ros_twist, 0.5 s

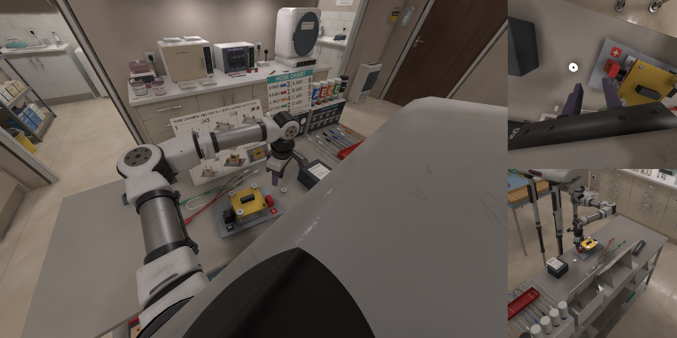R 484 -416 124, 0 -1 -100, -25 97 -1, 36. Base. Camera 230 -56 591, 53 -49 -69, -68 -73 0

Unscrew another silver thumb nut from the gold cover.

twist: {linear: {x: 0.007, y: 0.234, z: 0.025}, angular: {x: 0.00, y: -0.01, z: -2.09}}
gripper: {position: 0.036}
cmd_vel: {linear: {x: 0.000, y: 0.000}, angular: {z: 0.000}}
